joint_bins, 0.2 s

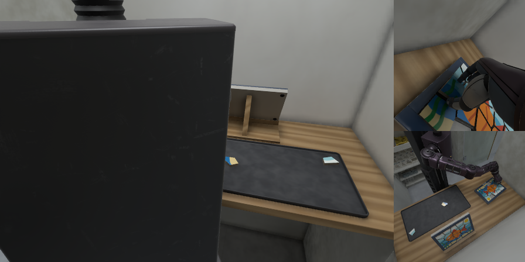R joints 76 -11 -100 56 43 -73 91, 583 138 863, 3 -1 -100, 98 -21 3, 21, tips 13 16 104, 13 62 105, 6 38 53, -9 35 47, -18 35 43. Torso joints 666. Base. Camera -325 -34 1307, 83 -23 -50, -27 -96 0

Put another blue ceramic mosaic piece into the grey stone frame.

128 128 127 129 127 129 129 66 128 121 129 127 135 129 128 128 128 128 127 128 128 128 128 128 128 128 128
